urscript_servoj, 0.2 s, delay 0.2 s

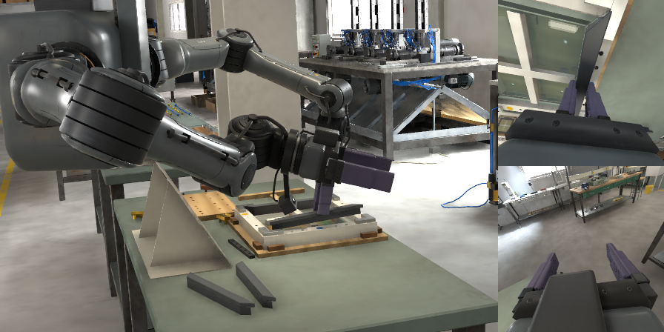R joints 91 59 -120 136 38 -73 68, 536 -202 330, 97 0 -26, 0 -100 0, 94. L joints 99 69 -124 88 -72 11 -49, 398 501 89, -17 -8 -98, 40 -92 1, 21. Torso joints 523. Base. Camera 508 -1308 575, -15 97 -20, 99 14 -6
servoj([1.5880, 1.0367, -2.1021, 2.3819, 0.6668, -1.2732, 1.1915]) # right
rq_move(0) # right
servoj([1.7281, 1.2062, -2.1656, 1.5345, -1.2590, 0.2005, -0.8542]) # left
rq_move(198) # left
set_torso([0.523])
set_base([0.000, 0.000, 0.0000])

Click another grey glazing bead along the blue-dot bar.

servoj([1.6985, 1.1934, -2.1678, 1.5110, -1.2349, 0.2114, -0.8562]) # left
rq_move(255) # left
set_base([0.000, 0.000, -0.0002])
